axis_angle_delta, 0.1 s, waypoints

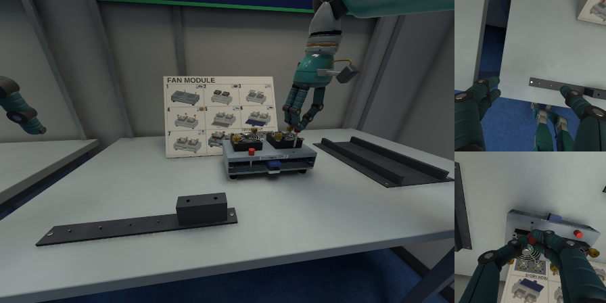R 585 -164 152, 11 2 -99, -43 90 -3, 4, tips 0 -11 145, 12 9 146, -12 11 147. L 372 335 196, 28 7 -96, 30 -96 1, 98, tips 0 58 146, 12 -57 147, -12 -57 146. Base. Head 3 25. Camera 199 4 250, 91 4 -42, 4 -100 0

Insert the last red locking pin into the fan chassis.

right position: -0.2 0.0 -0.9; gripper: 0.0; thumb: 0.0 1.2 -0.5; index: 0.0 -0.8 -0.3; middle: 0.0 -0.9 -0.3
left position: 0.0 0.0 0.0; gripper: 9.9; thumb: 0.0 0.1 0.0; index: 0.0 -0.1 0.0; middle: 0.0 -0.1 0.0
base: 0.0 -0.1 0.0
head: -0.1 0.0
